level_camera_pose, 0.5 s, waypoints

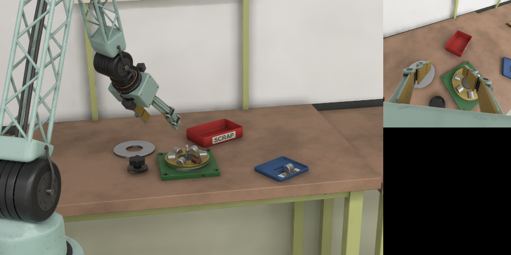R -125 728 1967, 34 74 58, 85 3 -52, 108. Base. Camera 871, -1 36 93, 100 3 0
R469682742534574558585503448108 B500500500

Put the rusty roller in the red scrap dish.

R494688719548579539561501421033
